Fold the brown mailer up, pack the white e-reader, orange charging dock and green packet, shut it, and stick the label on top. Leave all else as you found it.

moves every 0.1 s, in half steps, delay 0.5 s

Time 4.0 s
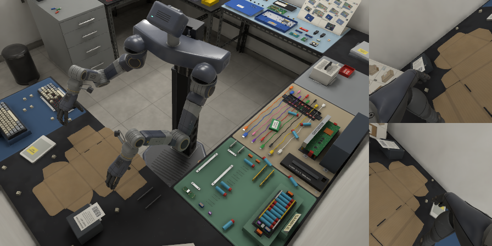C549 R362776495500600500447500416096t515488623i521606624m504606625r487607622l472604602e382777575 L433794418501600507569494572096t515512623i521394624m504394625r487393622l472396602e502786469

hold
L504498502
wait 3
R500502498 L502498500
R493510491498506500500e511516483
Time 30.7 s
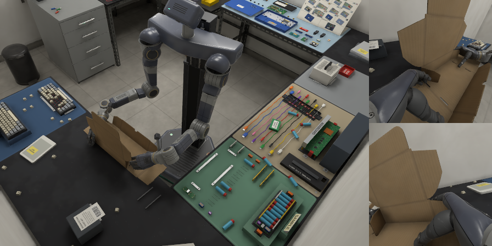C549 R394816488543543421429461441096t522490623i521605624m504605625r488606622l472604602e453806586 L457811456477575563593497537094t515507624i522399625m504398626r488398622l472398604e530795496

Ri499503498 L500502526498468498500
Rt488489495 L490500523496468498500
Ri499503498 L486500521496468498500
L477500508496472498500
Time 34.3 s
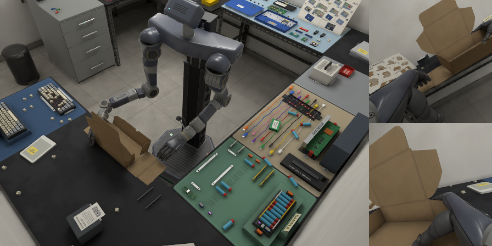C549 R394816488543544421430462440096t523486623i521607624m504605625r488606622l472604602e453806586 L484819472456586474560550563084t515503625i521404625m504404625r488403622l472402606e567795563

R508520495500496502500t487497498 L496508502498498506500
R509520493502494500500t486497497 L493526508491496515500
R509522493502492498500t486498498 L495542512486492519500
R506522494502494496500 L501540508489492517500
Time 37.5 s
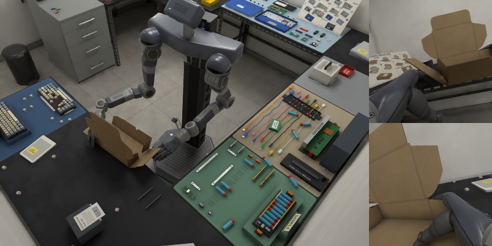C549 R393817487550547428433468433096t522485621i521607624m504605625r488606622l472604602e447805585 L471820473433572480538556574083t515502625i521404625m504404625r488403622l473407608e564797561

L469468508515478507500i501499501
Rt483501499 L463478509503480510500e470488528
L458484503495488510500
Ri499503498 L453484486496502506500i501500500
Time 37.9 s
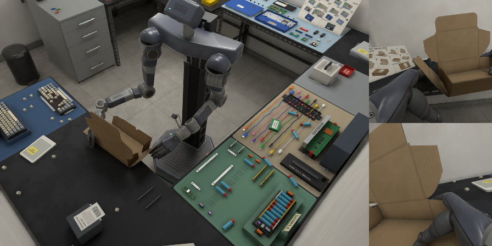C549 R393817487551547428434468432096t522484621i521607624m504605625r488606622l472604602e447805585 L469812474433574493538542582084t515502625i521404625m504404625r488403622l473407608e555798561

Ri499503498 L458486475500512500500t500501500i501499500
L474492478502510496500t502494501i500501500m500502500r500505500l499500500
Rt483501499 L485498487500506498500t502487502i500505501m500503500
Lt502480502i500508501m500505500
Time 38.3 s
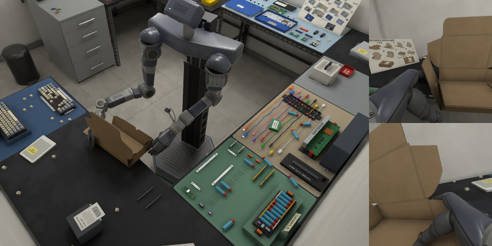C549 R393817487551547428434468432096t522485621i521606624m504605625r488606622l472604602e447805585 L462805475430571488522537590084t515503625i521403626m504404625r488403622l473407608e549797565

Lt502486501i500505501m500503500
Rt482501499i500503498 Lt502495500i500501500m500501500r500501500l500498499
Lt502499500m500499500
R512532495498496498500 Lt502498500m500499500r500502500l500499500
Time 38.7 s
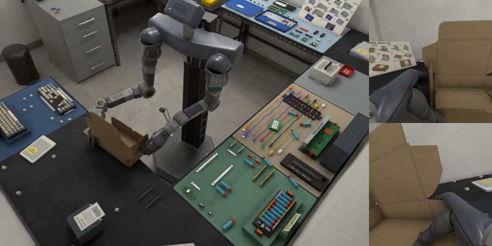C549 R393817487551547428433469432096t522484621i521607624m504605625r488606622l472604602e446805585 L456803472430571492528537589085t513504624i521404626m504405625r488406622l473408608e548802554

R515530493502498502500t482502498 Lt502499500
R515530493504498506500t483502498 Lt502500500
R517528491502498506500t482502498 Lt502501500i501499500
R517526491502496506500t479501498 Lr500501500
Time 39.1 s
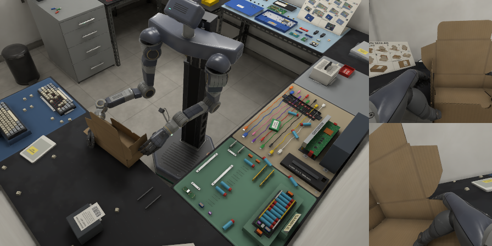C549 R393817487551547428433469432096t522485622i521607624m504605625r488606622l472604602e446805585 L456803472430571492528537588074t513497625i521407626m504408625r488409622l473410609e548802553

R517526491502496506500t483501499
Rt484501499 Lt501500500i500499499
R517528493t485502499
Rt487502499 Lt501500500
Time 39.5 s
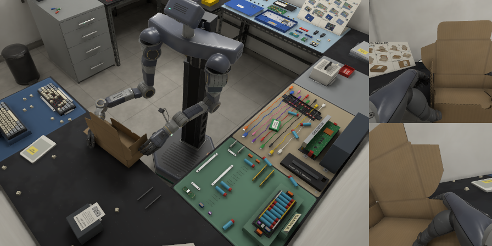C549 R393817487550551430434469431096t524485622i521607624m504605625r488606622l472604602e447805585 L455803472430571492528537588076t514498625i520407626m504407625r488410622l473409608e548802553

Rt488502499i500502499
Lt501500500
Rt487503500 L498500500498502500500
Rt488503500 L496498504490506497500
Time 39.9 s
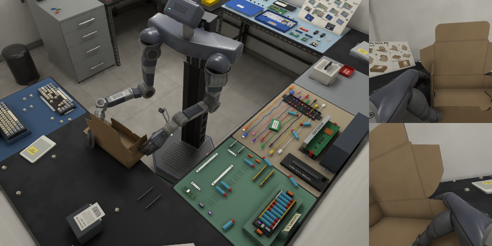C549 R393817487549553431435470430096t524484622i521607624m504605625r488606622l472604602e446805585 L455803472430571492528537588079t514500625i520406625m504407625r488411622l473409608e548802553

Rt488504500 L494496506482510495500
L490496505483514489500
Rt488505501 L488498503487516485500
L486500503490518479500
Rt487505501 L484504503490516475500
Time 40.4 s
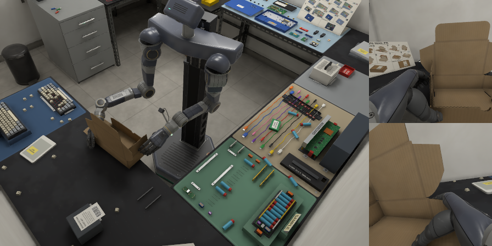C549 R393817487549553431435469430096t525485621i521607624m504605625r488606622l472604602e446805585 L455802472430571491530540587080t514501625i520405625m504407625r488411622l473409608e549802553

Rt487506501i500501499 L484510503488516471500
Rt488506501i500501499 L484514505491516467500
Rt488507502 L486518503495512465500i503501501
L488520501498506468500
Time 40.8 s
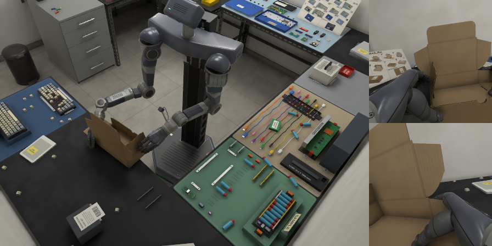C549 R393817487549553431435469430096t526485621i521607624m504605625r488606622l472604602e446805585 L453801473438578490544545578080t515501625i518405625m504407625r488411622l473409608e550804546

Rt488507502 L492524497506502476500l500501500
Rt489507501 L494526496511502487500t500501500m500497501r500493500l500494498
L496528496511502491500r500495500l500497499
Rt490506501i499501499 L496526496m500497502r500494500l500495498
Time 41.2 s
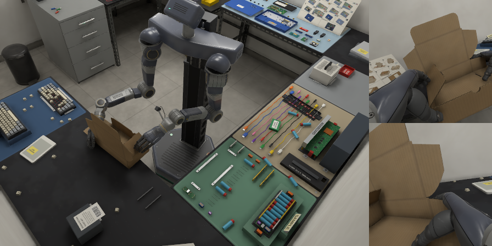C549 R394817487549553431436469430096t525485621i521607624m504605625r488606622l472604602e446805585 L452803473453587489559541570081t515501625i519404625m504407625r488411622l473409608e551806530

L496524496t500501500i500499500m500497502
Rt491504501 Lm500496503
Lm500495503
Rt492501501
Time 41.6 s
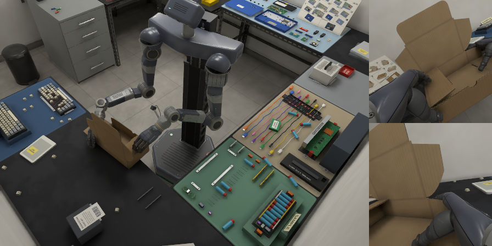C549 R394817487549553431436469430096t525488622i521607624m504605625r488606622l472604602e446805585 L451804474463593490564532569080t515501625i521405626m504407623r488407622l473406607e550805520

Rt489501500 Lm500496502
Rt488501500
R498502496500500500500t487500500i500501499 L498502496500500500500
Rt486500500 Lm498501501
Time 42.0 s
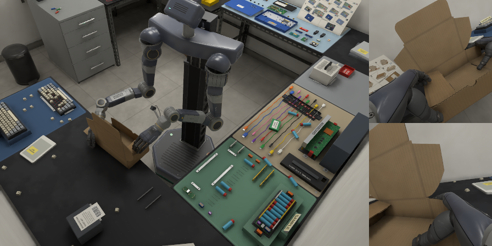C549 R394817487548553431436468431096t526491623i521607624m504605625r488606622l472604602e447805585 L451804474464593490564533569083t515503625i521404626m504405624r488404622l473405607e550805520

Rt486500499 Lm499503501
Rt486501499 Lt500498500
Rt486502499i500503498 Lt500497500m499504500
R504508500t489502499 Lt500496500m499505500
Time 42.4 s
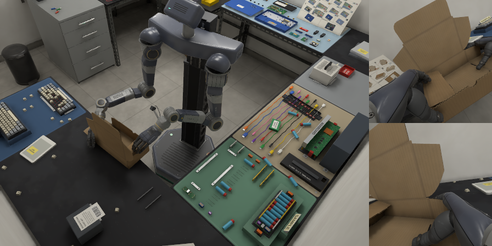C549 R393817487549554431436468430096t524490623i521606624m504605625r488606622l472604602e446805585 L451805474463592489564533569086t515503624i521404626m505401626r488403622l473405607e550805521

Rt490503500 Lm499506500
Rt491504500i501504498
Ri501504498 Lt499496501m500507501
Rt492504500i501504498 Lm500508500
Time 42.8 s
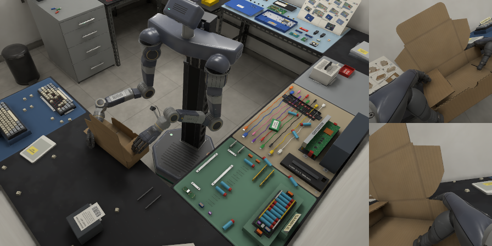C549 R393817486549553431435469431096t522489623i521605624m504605625r488606622l472604602e446805584 L450804473463592489564534569088t515504624i521404626m504400626r488403622l473405607e550805521

Ri500504498 Lt499496501m500509500
Rt494503501i500504498 Lt500496501
Rt493503501i500504498 Lt500496501m500509501
Rt491504501 Lm500508501
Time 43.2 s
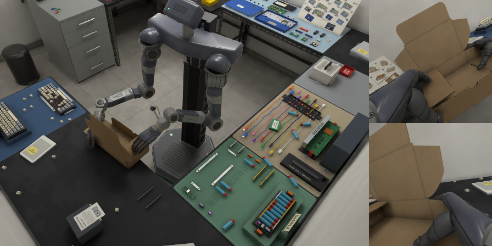C549 R393817487549553431435469431096t522489623i521606624m504605625r488606622l472604602e446805585 L450804473463592489565534569087t515504624i521404626m503400625r488403622l473405607e550805520

Rt490503500
Lt500496500m501508500
Rt490503500
Rt489503500
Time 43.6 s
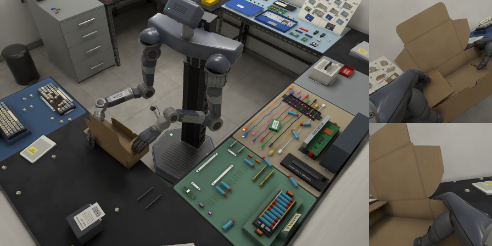C549 R393817487549553431436469430096t522491623i521607624m504605625r488606622l472604602e446805585 L450804473463592489565534569085t515503625i521404626m504403625r488403622l473405607e550805520

Lm500508500
hold
Lm499507501
R506510498t489504500 L502510500504500496500m499506501
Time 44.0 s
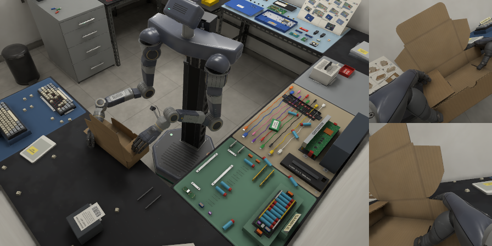C549 R393817487549553431436469430096t522491623i521607624m504605625r488606622l472604602e446805585 L450804473463592489565534569083t515502624i521404626m505404625r488403622l473405607e550805520

R512520495t488504500 L502520500508498495500
R519528493i500503498 L502524498511498493500t500498501m499505501
R519530493500498502500 L502524498
Rt487501500i499502499
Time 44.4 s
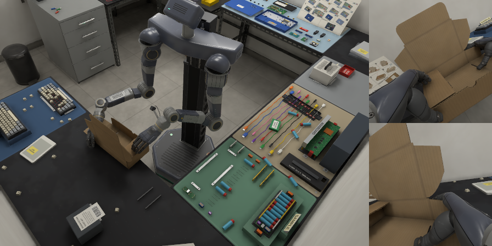C549 R393817487549553431435469430096t522491623i521607624m504605625r488606622l472604602e446805585 L450804473463592489565534568082t515502624i521404626m505406625r488403622l473405607e550805520

R515528491500498500500i499501499 Lt501500500m499506501
Rt486499500i499500499 Lr499502500
Lr499503500
R517528491t485499499i500499499 Lt500501499
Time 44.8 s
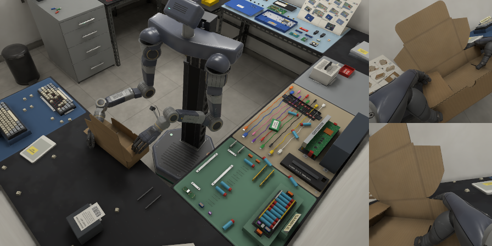C549 R394817487548553430435468431096t522495623i521609623m504605625r488606622l472604602e447805585 L450805473464593491565532569082t515500625i521404626m504404625r488402622l473404607e550805519

hold
Lt500501500r500503500
Lt500501500
Rt484499499i500500499 Lr500504501
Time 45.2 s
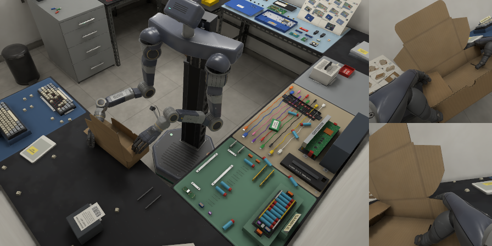C549 R394817487549553431435469430096t523496624i521608623m504605625r488606622l472604602e447805585 L450805473464593491565532569082t515501625i521404626m504404625r487402621l473404607e550805519

Lm498505502
hold
Ri500500499
hold
hold
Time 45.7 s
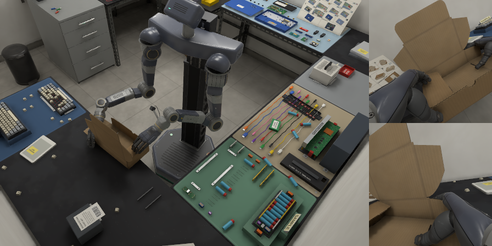C549 R394817487549553431435469431095t522496624i521607624m504605625r488606622l472604602e447805585 L450805473464593490565532569083t515502624i521404626m504404625r487403621l473404607e550805519

Ri500500499 Lr501504501
Lr501505501
hold
Rt485498498 L500524496
Ri499500499
Rt486498498
Rt487498498 Lm498504501
Rt488498499 Lr501505500
Rt485499499
Rt485499499
Rt487499499
Rt490498499 Lr501505501
Lm498503501
Rt489499499
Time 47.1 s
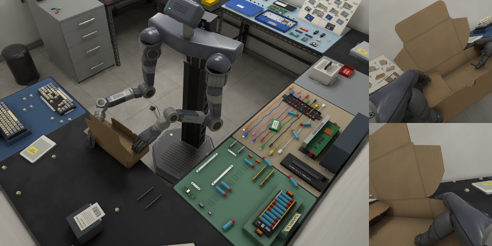C549 R394817487548553430435468431096t523495624i521607624m504605625r488606622l472604602e447805585 L450805473464593490565532569083t515502624i521404626m504405625r487403621l473404607e550805519

hold
Ri500500499
Rt488499500
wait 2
Rt487499499 Lm498502501
hold
Lm498502500
Lr501506501
Rt486499499
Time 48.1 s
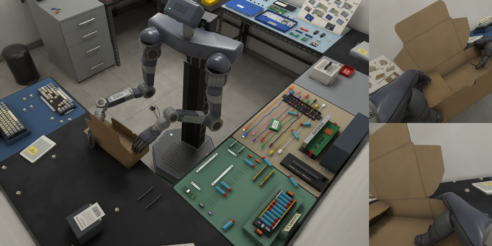C549 R394817487548553431435468430095t523496624i521607624m504605625r488606622l472604602e447805585 L450805473464593490565532569083t515502624i521404626m504405625r487403621l473404607e550805519

Lm498502501
hold
hold
hold
Rt485499499
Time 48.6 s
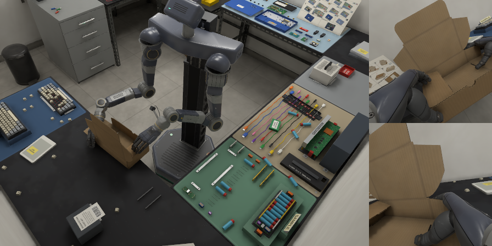C549 R394817487548553431435468431095t523496624i521607624m504605625r488606622l472604602e447805585 L450805473464593490565532569083t515502624i521404626m504404625r487403621l473404607e550805519

hold
Ri500501499
Rt485500499
Lr501507501
hold
Rt484500499
hold
Ri499501499
Lm497502502
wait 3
Rt484500499i500501499 Lm498501501
Ri500501499 L502524494508500495500
Rt483500499i500501499 L507522492505514490500
Ri500501499 L513522489501528486500
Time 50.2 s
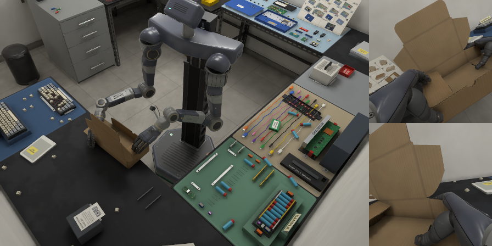C549 R394817487549553431435469431095t522496624i521607624m504605625r488606622l472604602e447805585 L450805474464593490565532569083t515502624i521404626m504404626r487403622l473404607e550805519

Ri500501499 L515520485499534484500
Rt483499499i500501499 L511520483499532484500r502506501
Rt483499498i500501499 L498518476503520486500
L486518471505510488500t500497500i500503500m499504500r501504500l499501500
Rt483498498 L486520477505508490500t500495500i500501500m500500499r499499500
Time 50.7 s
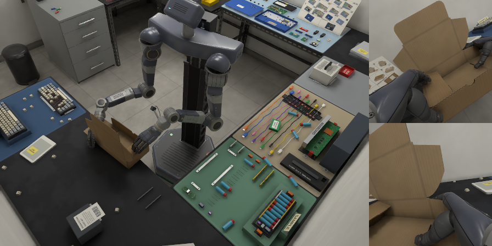C549 R394817487549553431435469431095t522496624i521607624m504605625r488606622l472604602e447805585 L452805473466594491573532561084t515502624i521404626m504404626r487404622l473404607e550805519

Rt484498498 L489522487505510492500t500482501i500508501m501503500r498499500l500502501
Rt485498499 L490522493504512494500t501466498i500517501m501509500
L490520495502512494500t502464495i499520500m500512500r499503500l500501500
Rt486498498 L490520497503516492500t504462489i499522497m500517499r499503501
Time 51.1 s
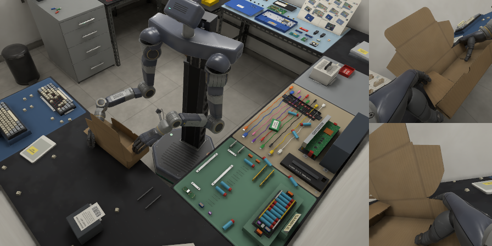C549 R394817487549553431435469431094t522497624i521607624m504605625r488606622l472604602e447805585 L452804469471595493584529546082t515502624i521404626m503405626r489410622l473405607e550803509

Ri499503498 L488522501503520490500t506473491m500517498
Rt487497498 L488522503501522488500t506487496i500507498m500512499l500501501
Rt486498498 L486526505501526488500t506505501i500497500m500507500r501503501l500505501e499480456
Rt487497499 L484528505501530486500t505518503i501490501m500502501
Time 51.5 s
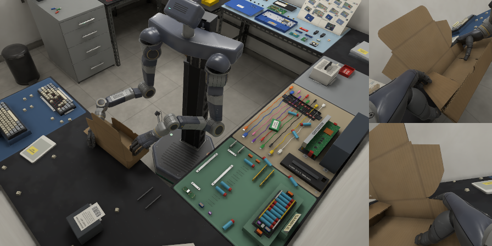C549 R394817487549553430435469431094t522497625i521606624m504605625r488606622l472604602e447805585 L450805468471596493588529538050t512478624i521420627m504407625r488410621l473408608e550801505

Rt488497499i500503498 L486528503501530484500i501492501m500503502r501507500l500507500
Rt488498499i500503498 L490528501503530482500t507512502m500503502r500507500
L494524498503532482500t504499500i500501499m500500501r500501500
Rt489497498i500503498 L496520494501534482500t502488499i500505500m500500499r500501500l500505500
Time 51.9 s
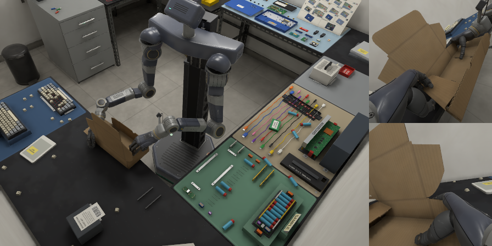C549 R394817487548553430435468431094t522496624i521606624m504605625r488606622l472604602e447805585 L449805467474596493593527525033t510471622i520429625m504417624r487413621l473410609e551799498

Rt492497499 L496520494501534482500i500504500r500501500
Rt491497499 L496518494502532480500r500501500
Rt491498499 L496518496502530478500t500492499i500501500m500502500l499500500
Rt489498499 L496518496502530478500i500502499m500503500r500502500
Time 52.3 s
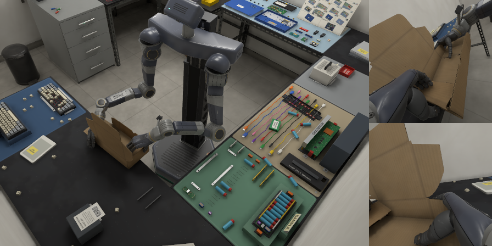C549 R394817487548553431435468431095t523496624i521607624m504605625r488606622l472604602e447805585 L446808468483598497598517499054t515488625i521421625m504419626r488416622l473418609e548793488

Rt488498499 L498516494500530478500l500501500
L498516494498530478500t501493499i500502500m500504500l500501500
Rt487499500i500502499 L498516494496530480500t500493499i500503500r500501500
L500514496493526483500t500493499i500504500m500503500
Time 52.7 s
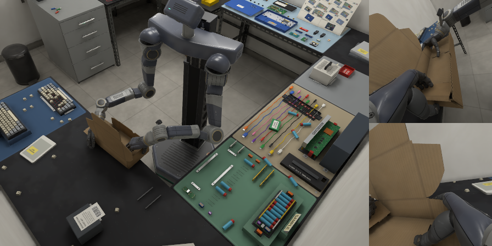C549 R393817487548554430435468431096t524495623i521607624m504605625r488606622l472604602e447805585 L446811467496600499597504474045t515481624i521425625m504418625r488416622l473422609e542785478

L500512496491524487500t500493499i500505500r500501500l500501500
Rt486499500 L502512496487520493500t500492499i500505500m500502500r500502500
Rt486499499 L502512498484516501500t500491499i500505500m500502500
L504508498488510503500t500490498i500505499m500503500l500501500
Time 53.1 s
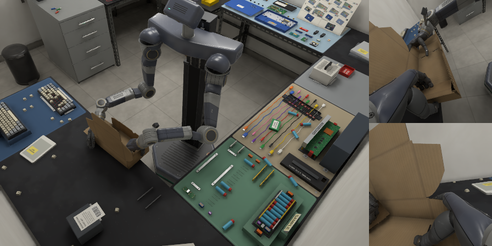C549 R394817487548553430435468431096t524495623i521607624m504605625r488606622l472604602e447805585 L446814466511599496587488453038t516477624i521427625m504421625r488417622l472423609e533777472

Rt485499499 L504506498494506504500t500489498i500506499m500504500r500502500
L504506496t500488497i500507498l500501500
L504506494500500502500t500487496i500509498m500503499r500502500l500501500
Rt485499499 L506504494502500504500t500486496i500510498m500503499r500502500
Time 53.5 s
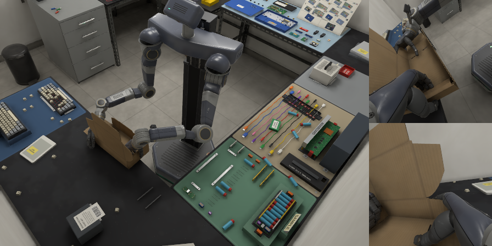C549 R394817487548553431435468431096t524495624i521607624m504605625r488606622l472604602e447805585 L446815465515598485578479442030t516473623i521431625m504424625r488419622l472423609e530774471

Rt484499499 L506502494504500504500t500486496i499512497r500503500l500501500
L506500494504500504500t500485496i499513497m500503500l500501500
L504498494506500506500t500485496i499514497r500503500
Rt483499499i499502499 L504494494507500509500t500484495i500516496m500504499r500503500l500501500e516504499
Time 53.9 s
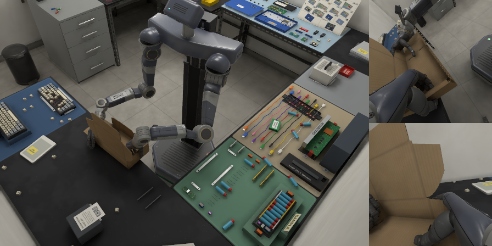C549 R394817487548553430435468431096t523495624i521607624m504605625r488606622l472604602e447805585 L446815465513597482577479440027t516471623i521431625m504427625r488421622l472424609e531775471

L504490494507498511500t500483494i500517495m500505498r500503499l500501500
L502488494509498513500t500483494i500519495m500506498r500503499l500502500
Rt482499499 L502490496509500513500t501482494r500503500
L502490498509500513500t501481493i499518495
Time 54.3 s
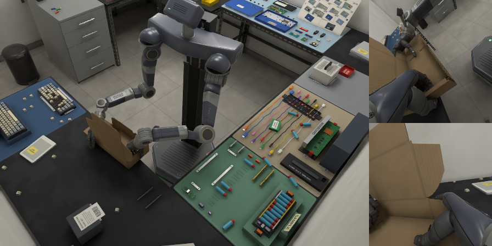C549 R394817487548553430435468431096t523495624i521607624m504605625r488606622l472604602e447805585 L447815465509598484577483439023t516468623i521430625m504429624r488424622l472425609e533776472

L502488498509500511500t501479492i499519494m500505499r500502500l500502500
L502492498506500506500t501477491i499519494m500505499r500503500
Rt481498498 Lt501476490i499519493m500505499
Ri500501499 Lt501474489i498520493m500506498r500503500l500502500
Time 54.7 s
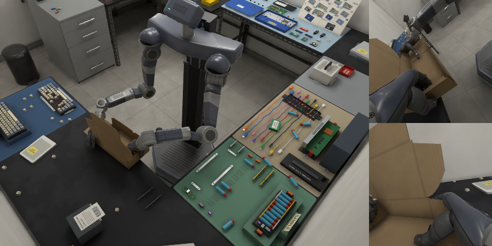C549 R394817487549553430435469431095t524496624i521607624m504605625r488606622l472604602e447805585 L448813464501600491579494439020t516467623i522432625m504431624r488427621l472427609e537778472

Rt481499499i500501499 Lt502473489i498521493r500503499
Rt481498499 Lt502472488m500506498r500503499l500502500
Lt503471487i499522492m500507498r500503500l500502500
Rt480498498 Lt503470486i499522492r500502500l500502500
